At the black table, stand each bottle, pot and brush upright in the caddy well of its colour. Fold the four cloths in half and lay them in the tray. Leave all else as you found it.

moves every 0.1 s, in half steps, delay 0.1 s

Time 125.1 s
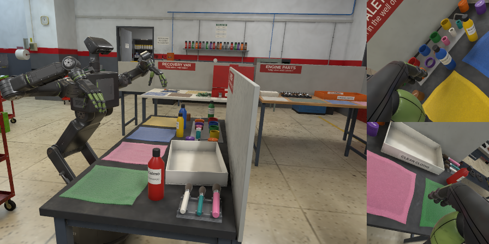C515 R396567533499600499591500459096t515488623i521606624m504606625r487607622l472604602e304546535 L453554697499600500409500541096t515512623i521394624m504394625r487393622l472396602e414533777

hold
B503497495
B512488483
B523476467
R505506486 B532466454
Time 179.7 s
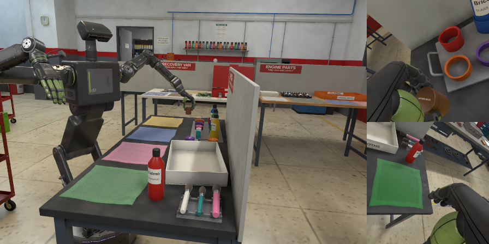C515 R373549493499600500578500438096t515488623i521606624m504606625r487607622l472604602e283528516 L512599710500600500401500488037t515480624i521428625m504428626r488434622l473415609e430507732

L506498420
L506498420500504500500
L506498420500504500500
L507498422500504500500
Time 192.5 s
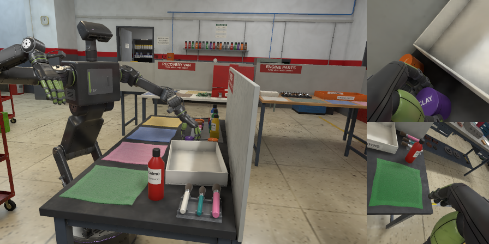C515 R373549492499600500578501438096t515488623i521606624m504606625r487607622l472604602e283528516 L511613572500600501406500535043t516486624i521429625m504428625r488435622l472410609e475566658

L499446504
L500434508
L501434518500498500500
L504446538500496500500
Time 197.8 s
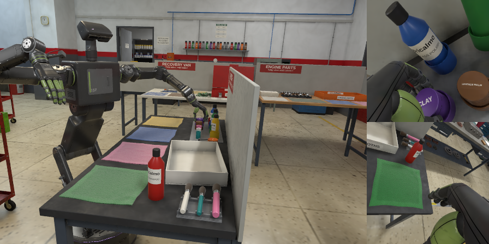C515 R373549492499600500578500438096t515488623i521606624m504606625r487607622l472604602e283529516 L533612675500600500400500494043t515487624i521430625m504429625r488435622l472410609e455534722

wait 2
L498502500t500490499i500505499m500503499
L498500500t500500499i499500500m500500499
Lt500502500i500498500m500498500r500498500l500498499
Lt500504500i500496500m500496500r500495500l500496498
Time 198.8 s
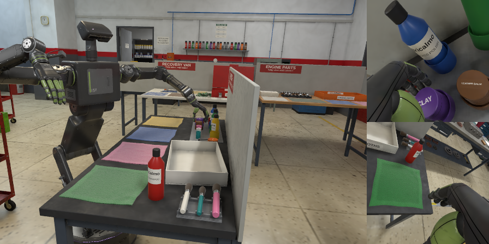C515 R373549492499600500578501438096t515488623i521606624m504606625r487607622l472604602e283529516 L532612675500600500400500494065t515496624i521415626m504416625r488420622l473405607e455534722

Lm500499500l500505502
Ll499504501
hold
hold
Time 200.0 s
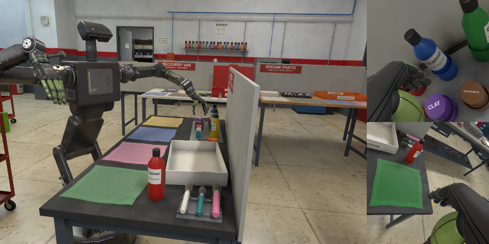C515 R373549492499600500578500438096t515488623i521606624m504606625r487607622l472604602e284529516 L530598671500600500400500495063t515492624i521415626m504414625r488414622l473415610e453530724

L467494413500512500500
L467496413500512500500
L467494413500510500500
L467494413500510500500t500505500i500494500m500495500r500495500l499494498e534536462
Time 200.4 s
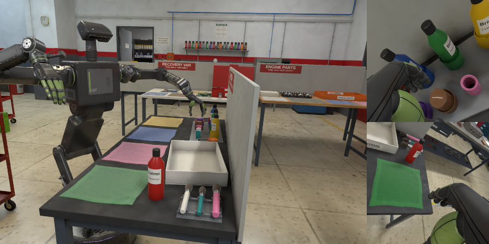C515 R373549492499600500578501438096t515488623i521606624m504606625r487607622l472604602e284529516 L524597653500600500400500504063t515492624i521415626m504414625r488414622l473415610e458537720

L471496412500510500500
L478496413500510500500l499494498
L480498412500510500500l499494498
L483496409500510500500l499494498
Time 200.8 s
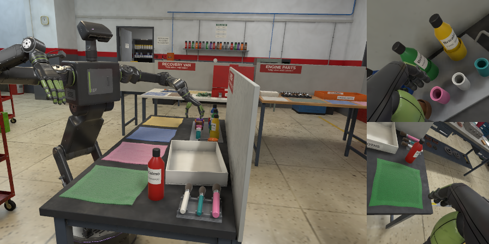C515 R373549492499600500578501438096t515488623i521606624m504606625r487607622l472604602e284529516 L518596634500600500401500511072t515497624i521409626m504410625r488409622l473413610e465545710

L485498409500508500500
L489498410500506500500
L489498410498506500500
L492498411498508499500
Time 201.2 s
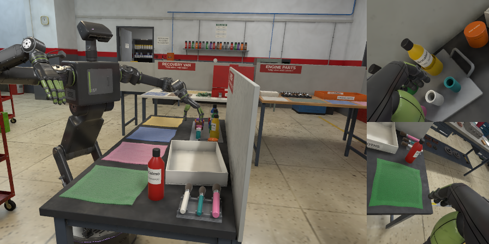C515 R373549492499600500578501438096t515488623i521606624m504606625r487607622l472604602e284529516 L516596613500600501401500517073t515497624i521409626m504410625r488409622l473409609e473554695

L492498411500508498500e519514423
L495496415500506500500
L506496418500506500500
L518500425
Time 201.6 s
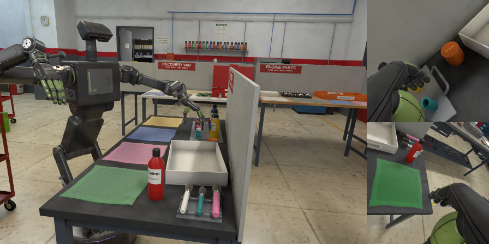C515 R373549492499600500578501438096t515488623i521606624m504606625r487607622l472604602e283528516 L515596592500600501403499523073t515497624i521409626m504410625r488409622l473409609e478558673

L532500432498504499500
L546500439
L559500448
L565500454
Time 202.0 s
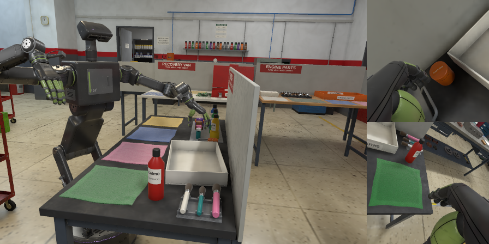C515 R373549492499600500578501438096t515488623i521606624m504606625r487607622l472604602e283528516 L523597579500600500403500525073t515497624i521409626m504410625r488409622l473409609e478559661

L565500463
L560502468
L551504474
L539508482
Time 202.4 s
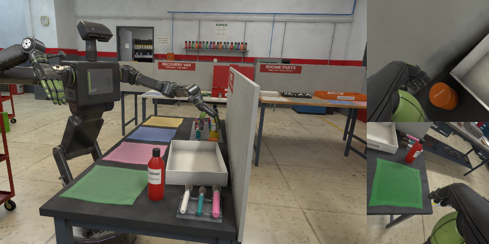C515 R373549492499600500578501438096t515488623i521606624m504606625r487607622l472604602e283528516 L536598570499600500403499525073t515497624i521409626m504410625r488409622l473409609e478556647

L525518492
L510524499
L503522503
L501514504
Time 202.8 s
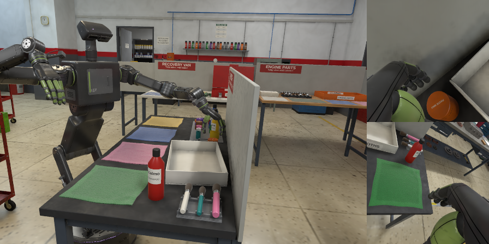C515 R373549492499600500578501438096t515488623i521606624m504606625r487607622l472604602e283528516 L541602568500600500403500525073t515497624i521409626m504410625r488409622l473409609e476556640

L500508502
L499502502
L499498502
hold
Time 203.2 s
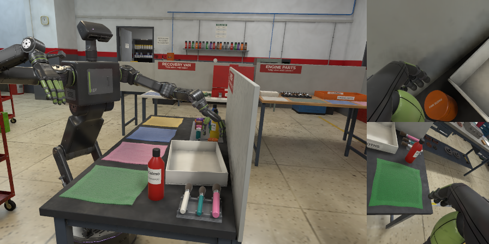C515 R373549492499600500578501438096t515488623i521606624m504606625r487607622l472604602e283528516 L541604568500600500403500525073t515497624i521409626m504410625r488409622l473409609e476557640

hold
hold
L499498504
L500498506
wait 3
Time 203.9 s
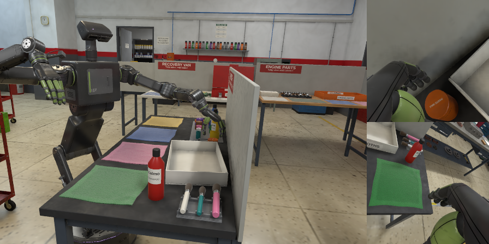C515 R373549492499600500578501438096t515488623i521606624m504606625r487607622l472604602e283528516 L541604569500600500403500525073t515497624i521409626m504410625r488409622l473409609e476557641

L500506502e501496496
L502516501
L503524503
L500528502
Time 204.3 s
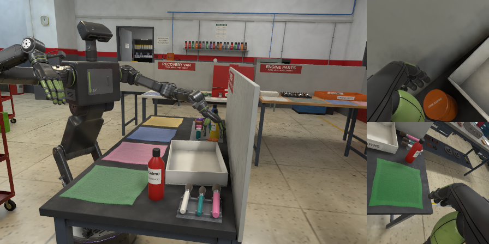C515 R373549492499600500578501438096t515488623i521606624m504606625r487607622l472604602e283528516 L541607568500600500403500525073t515497624i521409626m504410625r488409622l473409609e476557640

L499526502
L498524500
L499520502
L501516504
